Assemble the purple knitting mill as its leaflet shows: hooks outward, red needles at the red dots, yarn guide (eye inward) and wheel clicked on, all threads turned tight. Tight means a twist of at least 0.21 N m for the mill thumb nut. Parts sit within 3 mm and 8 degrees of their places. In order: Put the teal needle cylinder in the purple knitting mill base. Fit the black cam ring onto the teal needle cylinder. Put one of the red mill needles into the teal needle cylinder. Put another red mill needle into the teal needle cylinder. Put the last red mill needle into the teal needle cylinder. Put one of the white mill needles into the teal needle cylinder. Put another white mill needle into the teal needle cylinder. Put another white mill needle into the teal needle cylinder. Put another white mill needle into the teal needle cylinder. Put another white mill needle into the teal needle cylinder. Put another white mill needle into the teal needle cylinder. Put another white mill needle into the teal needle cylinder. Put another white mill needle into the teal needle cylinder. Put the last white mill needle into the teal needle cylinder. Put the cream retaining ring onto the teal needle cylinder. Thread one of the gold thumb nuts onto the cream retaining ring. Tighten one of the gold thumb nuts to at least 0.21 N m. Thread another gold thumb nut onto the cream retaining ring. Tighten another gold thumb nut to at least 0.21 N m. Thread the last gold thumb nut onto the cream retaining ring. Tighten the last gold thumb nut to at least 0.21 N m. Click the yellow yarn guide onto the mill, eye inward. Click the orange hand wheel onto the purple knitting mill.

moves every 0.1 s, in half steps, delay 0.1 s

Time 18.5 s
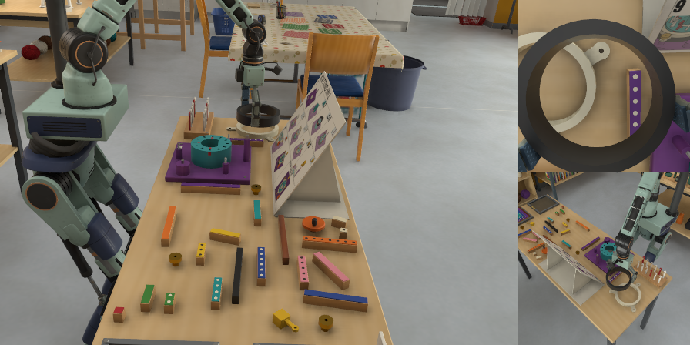C528 R493651635498600499524500403137e435521621

R426482433498498504500
R433482423500498504500
R439480418500500504500
R450480413498500504500
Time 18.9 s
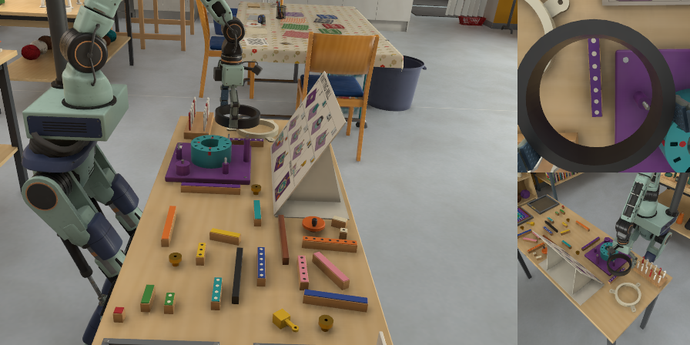C528 R480647620497600499525500403137e425512612

R457482408498500504500
R461484407500500504500
R461484407
R461490405498498502500
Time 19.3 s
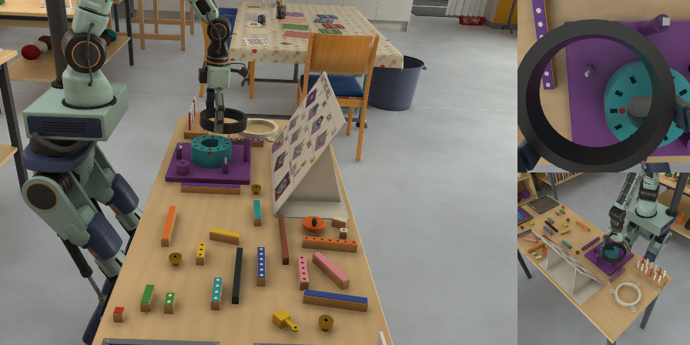C528 R471644600495600499526500403137e418507602

R464504413498498502500
R478526445
R492540479498500502500
R500530498e528514516
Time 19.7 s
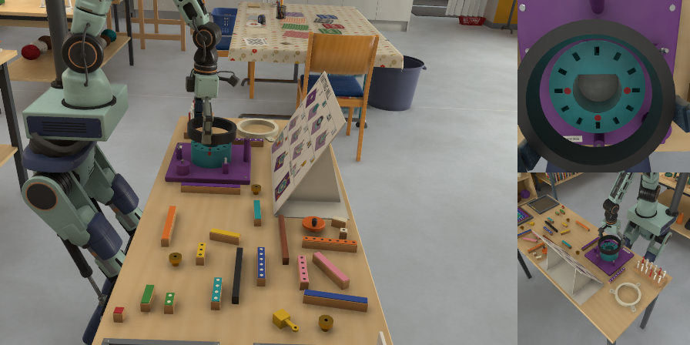C528 R466648588494600498526500404137e420507598

hold
hold
hold
R500504500
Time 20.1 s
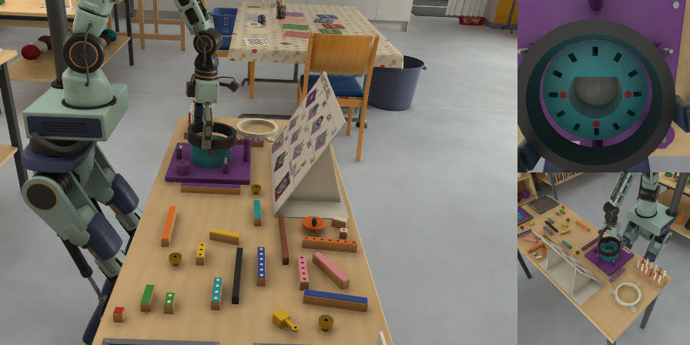C528 R466650588494600498527499404137e422508600

R500508500
R500508500
R500506500
R498504500
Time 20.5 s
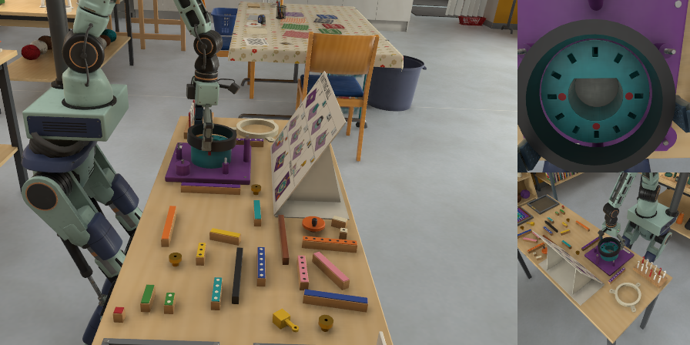C528 R466652588494600498527499404137e423509600

R496504500
R498506500500500498500
R500506500
R500506500500500496500
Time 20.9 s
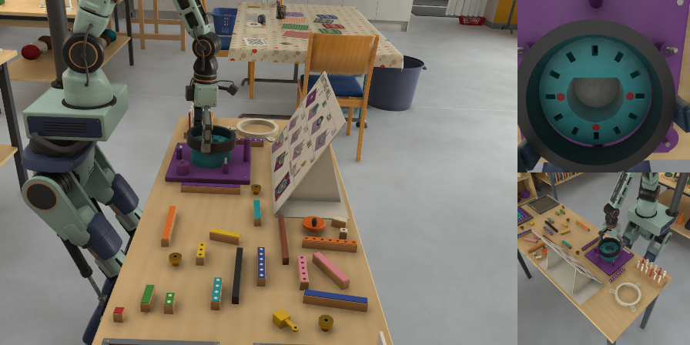C528 R466653588495600498527499404137e424509600

R500508500501500494500
hold
hold
hold
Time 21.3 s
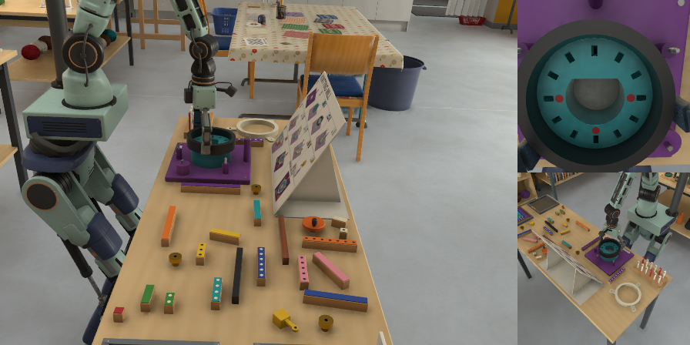C528 R466654588497600498527499404137e424509599

R500508500502500496500
R500518500503500494500
R500530500503500494500
R500536500500500496500
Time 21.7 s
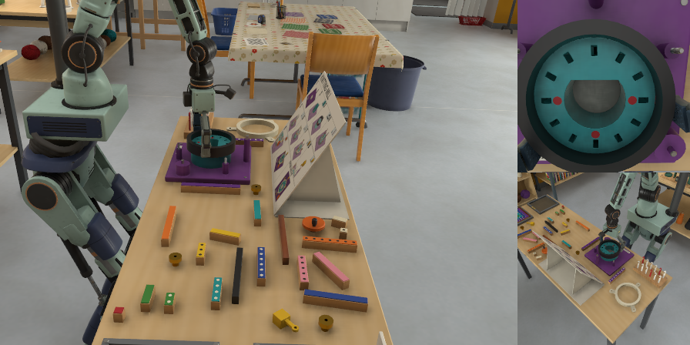C528 R466658588500600500527500404137e427510598

R500540500
R500536500
R502526500
R500514500
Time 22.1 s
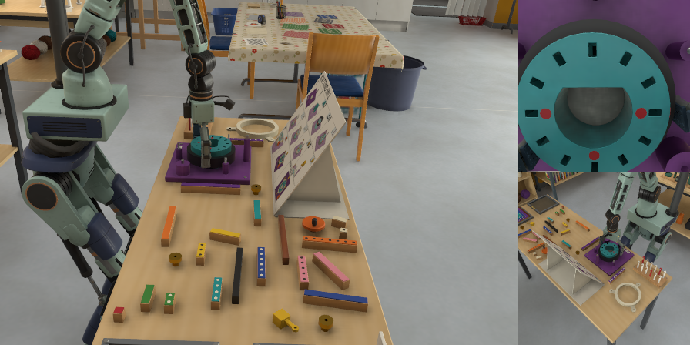C528 R466666588501600499527499404137e434514597

R500506500
hold
hold
R500500500500500500510
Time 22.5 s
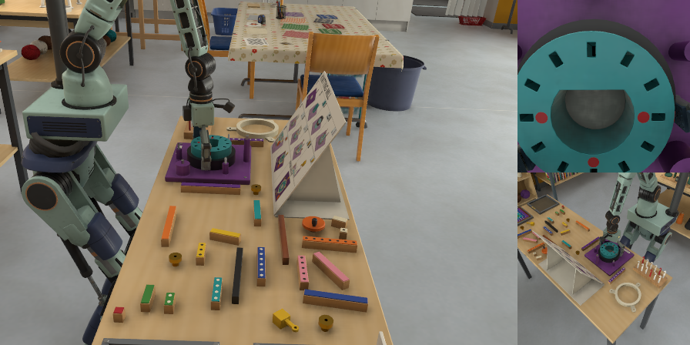C528 R466667588501600500527499404137e435515597

hold
R496490498500498500500
R488474497500492500500
R486448496500482500500
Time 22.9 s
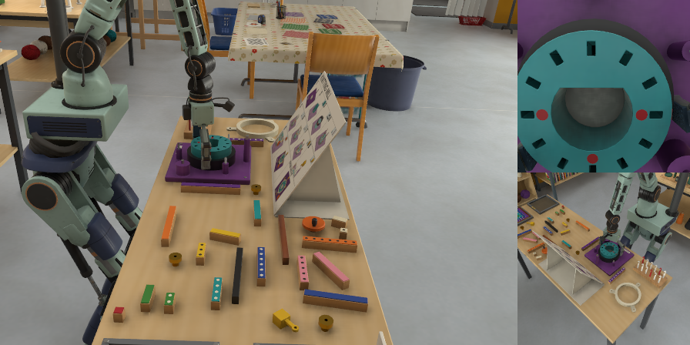C528 R464663587501600500531499405138e432513596

R494418499500472500500
R495404509500462500500
R493406525500454502500
R488428551500450502460
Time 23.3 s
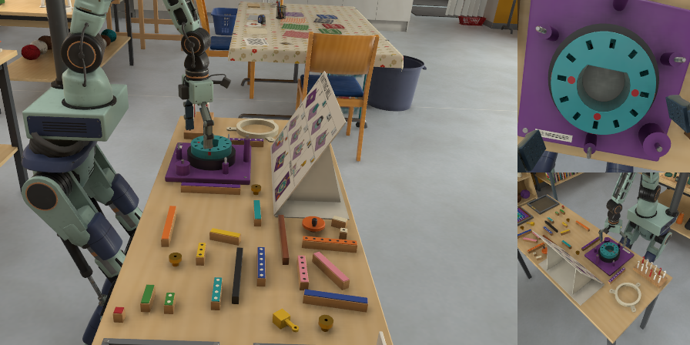C528 R463645589502600500554499416138e412504595

R482458580500448502460
R476480598500448502460
R473494604500450502460
R473498604500452502460
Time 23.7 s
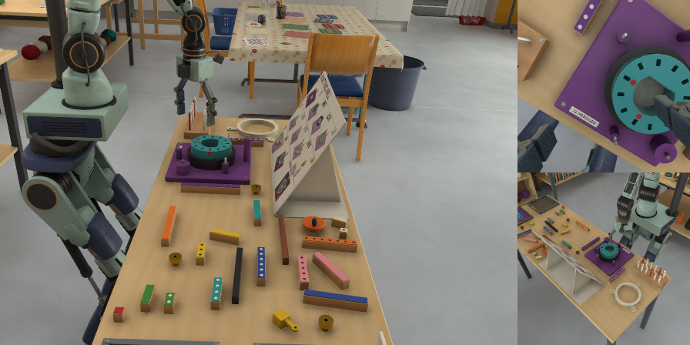C528 R458639612501600499584499446096e403502597

R473498604502452502460
R475498604502450500460
R475502604502450500460
R479516592502450502460
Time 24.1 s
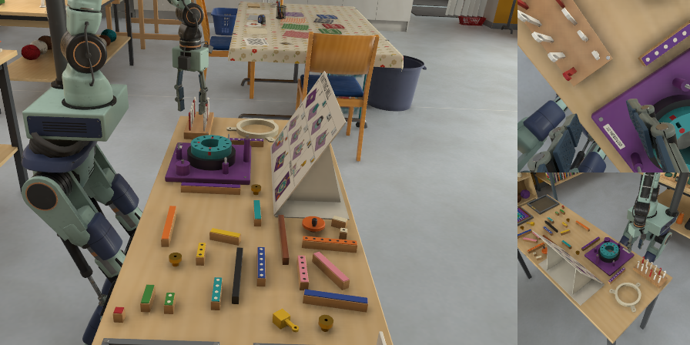C528 R453639631501600499597499476045e403502602

R484540565502454502500
R491552537504466500500
R496552516504482500500
R500538502
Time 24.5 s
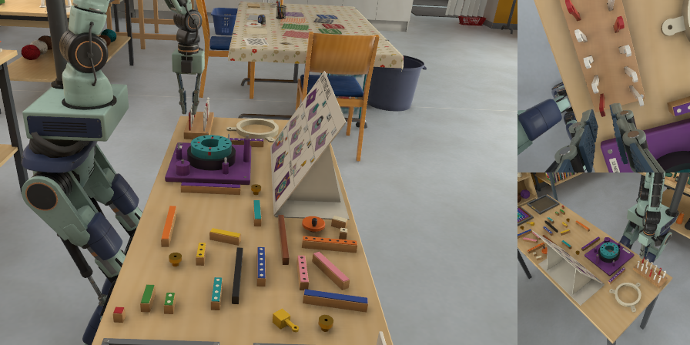C528 R450648641500600500600500501020e412506610

R500518498
hold
hold
hold
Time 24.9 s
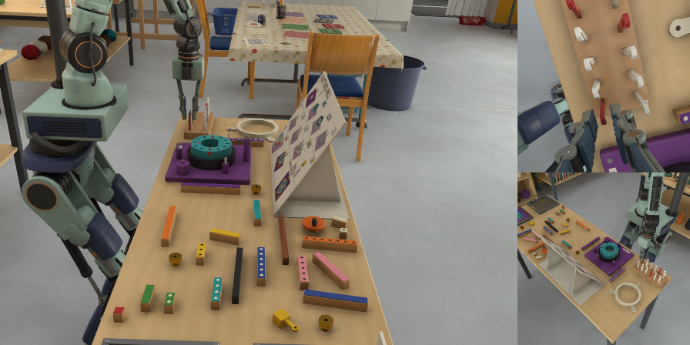C528 R450651641500600500600500501020e414507610

R500500500500500500480
hold
hold
hold
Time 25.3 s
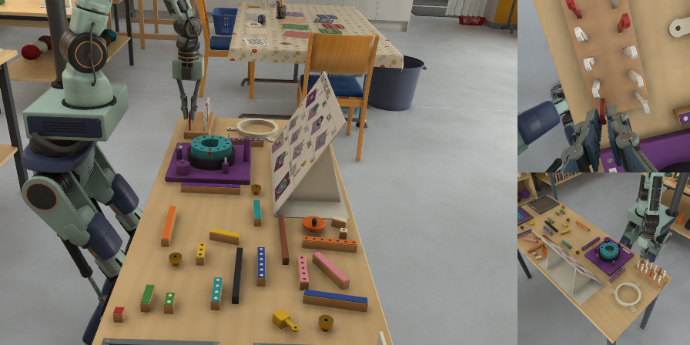C528 R450651641500600501600500501004e414507610

hold
hold
R500488500
R500466500
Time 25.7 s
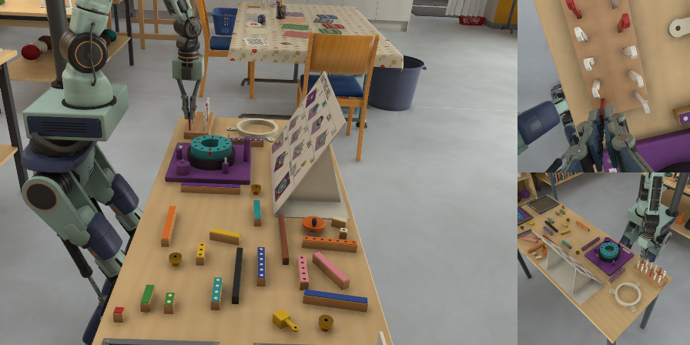C528 R450650641500600500600500501004e413506610

R506444487
R514432463
R524438438
R530456415
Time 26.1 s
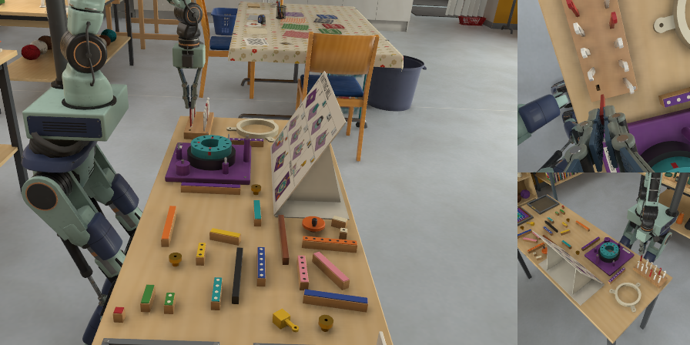C528 R453637633501600501600499501004e403502601

R532474403
R534478399
R535480397
R537480398
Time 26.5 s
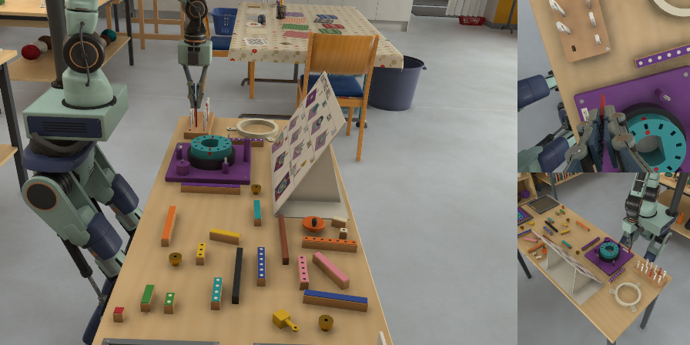C528 R460631612500600501600500501004e399501595

R537480398
R534480399
R534484399
R536490400
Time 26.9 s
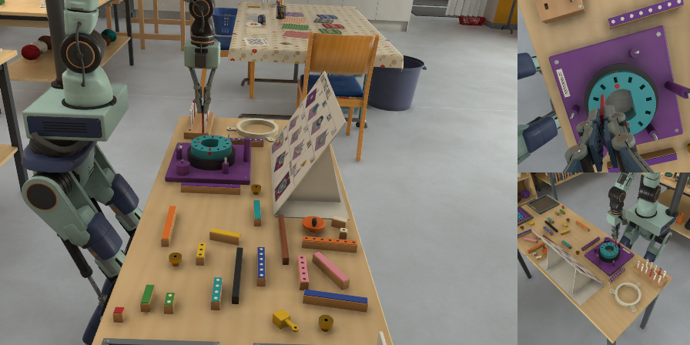C528 R468627590500600501600500501004e400501592

R530506415
R521526442
R512530469
R503516488
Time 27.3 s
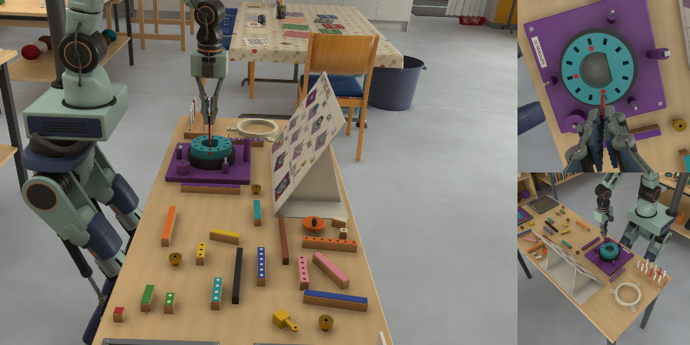C528 R473630576500600500600500501004e408503590

hold
hold
hold
hold
R500504500
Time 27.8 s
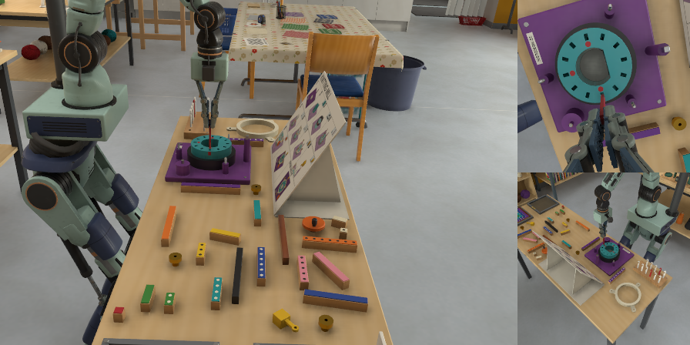C528 R473631576500600500600500501004e409503590

R500510500e509502507
R500514500
R500516502
R500528500
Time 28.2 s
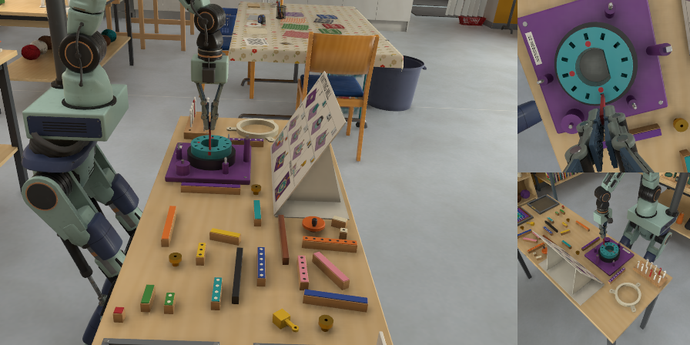C528 R473633576500600500600500501004e411503591

R500540500
R500546500
R500540500
R500524500
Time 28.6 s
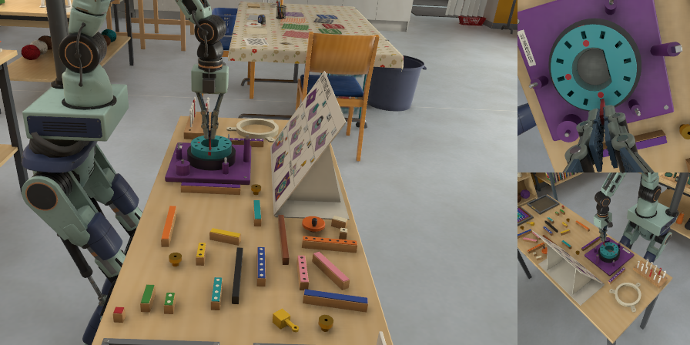C528 R473643576500600500600500501004e418506591

hold
hold
hold
R500500500500500500510
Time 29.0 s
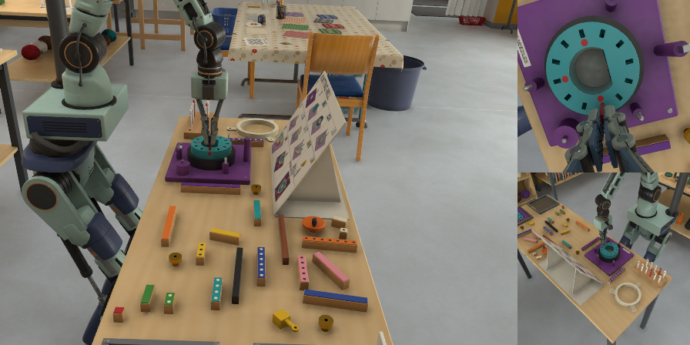C528 R473644576500600500600500501004e419506591

R500500500500500500504
hold
hold
R500488500
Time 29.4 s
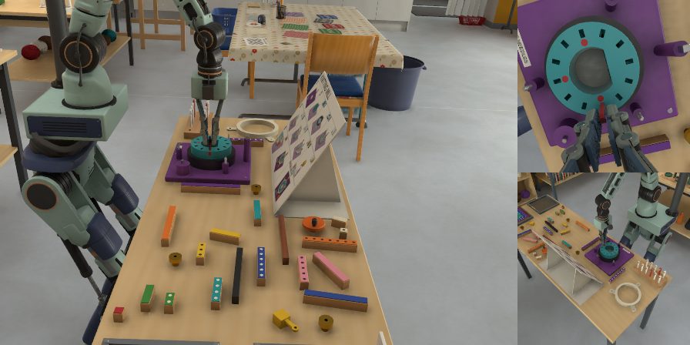C528 R473644576500600500600500501010e419506591

R500468500
R498452514
R495446538
R492458566500500500510
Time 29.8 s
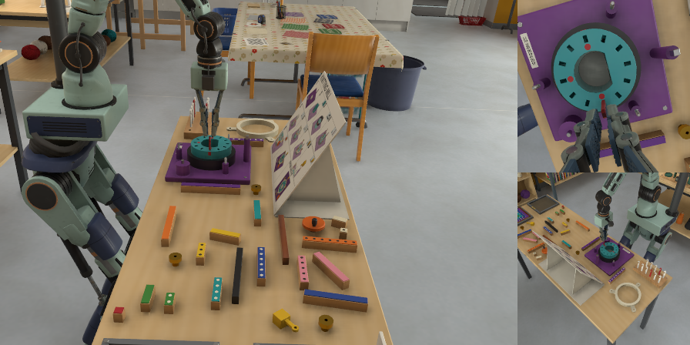C528 R473634580501600500600499501010e410503592

R489480587
R488500599
R490508602
R490510602
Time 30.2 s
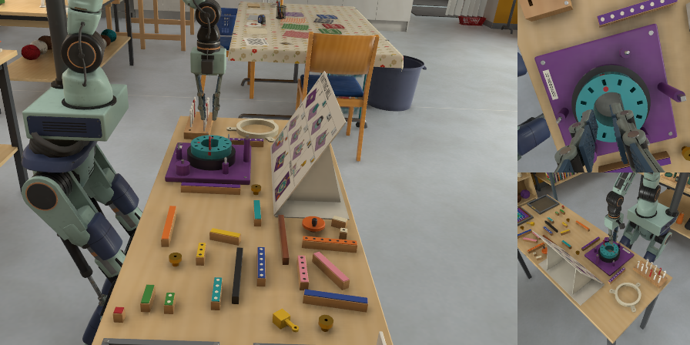C528 R470633600501600500600499501020e406502595

R488510601
R488508599
R490508600
R490508602
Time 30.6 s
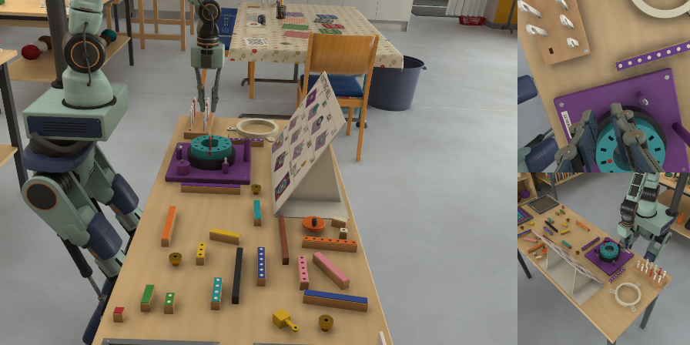C528 R467634622501600500600499501020e408503601

R487510603
R487508603
R488508601
R490510600e516516548
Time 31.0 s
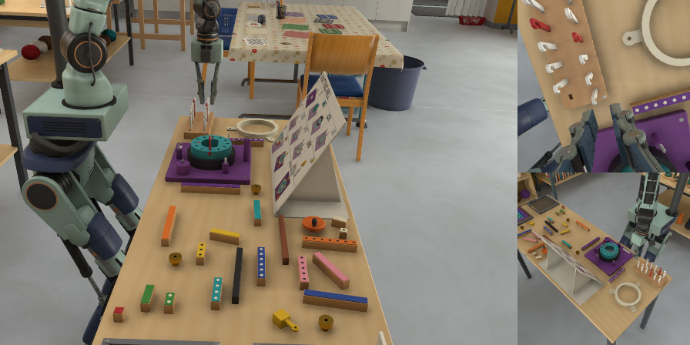C528 R465636644501600500600499501020e412506609

R490514602
R489528587
R493548562
R496558536
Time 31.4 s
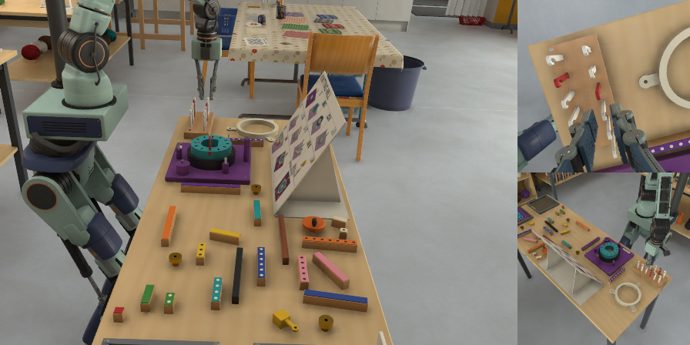C528 R462643663500600500600500501020e417511621

R499552512
R500534500
R500516498
hold
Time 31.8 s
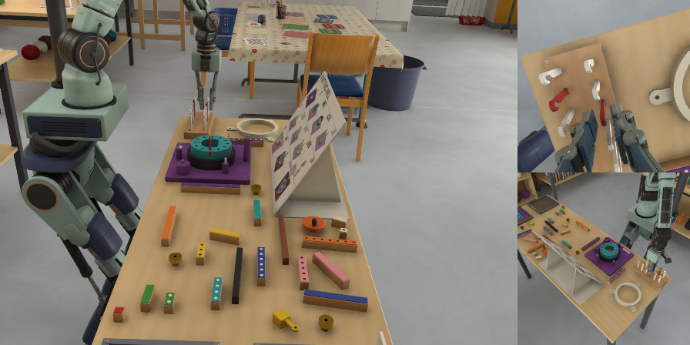C528 R462651665500600500600500501020e421514625

hold
hold
R502500500500500500480
hold
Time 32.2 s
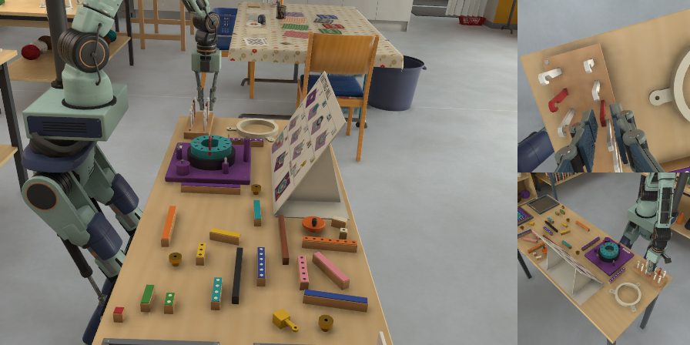C528 R462651665500600501600500501019e421514624

hold
hold
hold
hold
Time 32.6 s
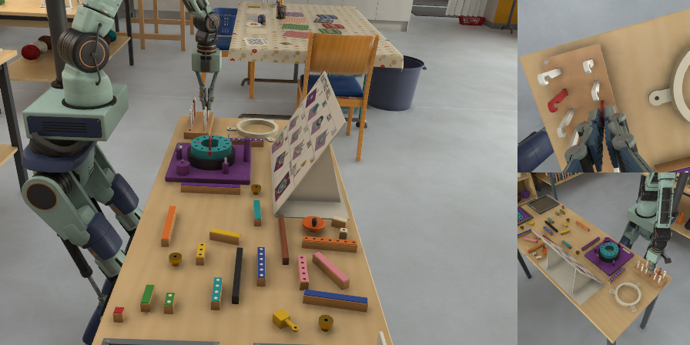C528 R462651665500600501600500501004e421514625

R500488500
R500466500
R500440500500510500500
R500418498498526500500
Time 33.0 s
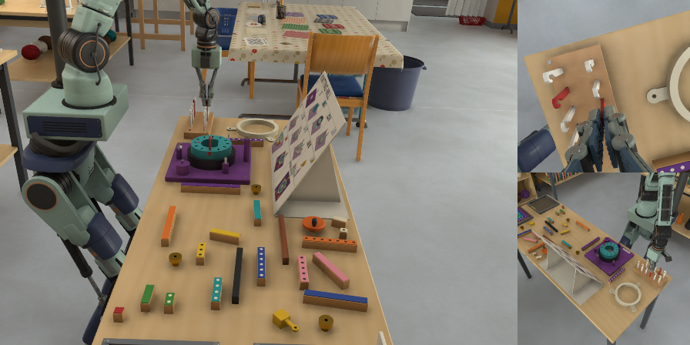C528 R462644665501600501600499498004e418511621

R499408488498542500500
R498414468500552502500
R497436441500554502500
R496468415500552502500
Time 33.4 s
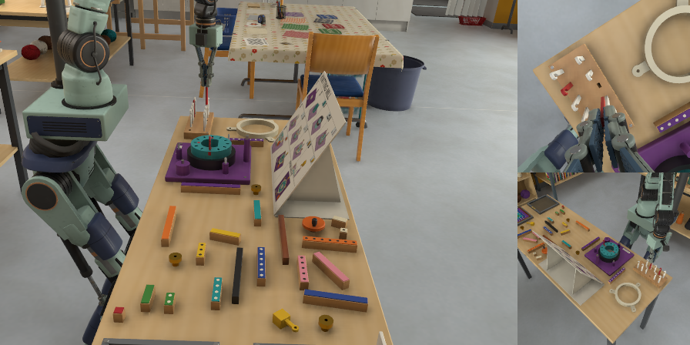C528 R462626658501600501593499464004e407505612

R496488399500552500500
R497496395498550500500
R497500395498548502500
R497500395498546502500
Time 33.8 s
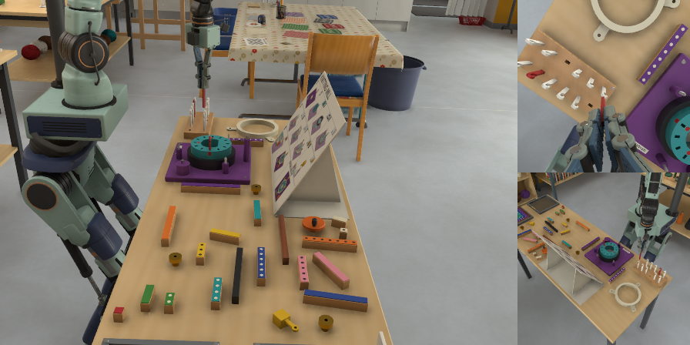C528 R462624635501600501573500432004e400501601

R496500397498546500500
R497500395498546500500
R496500397498546502500
R497500395498546502500
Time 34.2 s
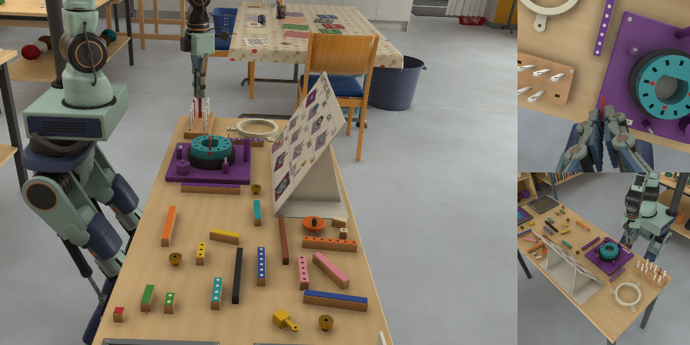C528 R461624613501600501545501411004e394500594

R496506399498548500500
R498514403498550500500
R497526421498546500500
R500534454498536500500
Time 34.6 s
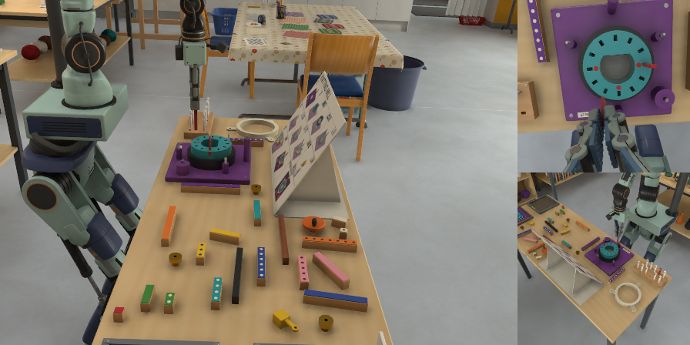C528 R460627592501600501511501401004e393500591

R500530480498522500500
R501516492498510500500
hold
hold
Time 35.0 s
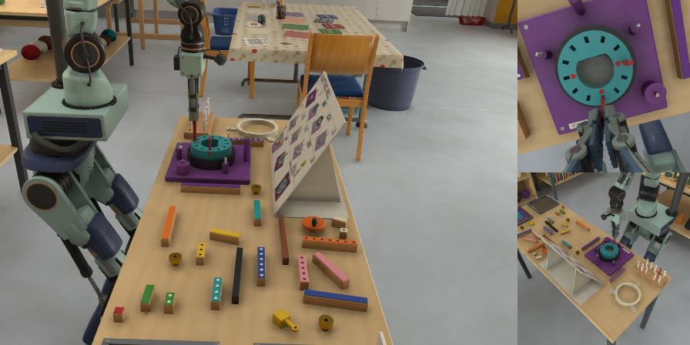C528 R460631589501600500500500400004e397500592

hold
hold
R500502500
R502508500
R502512500
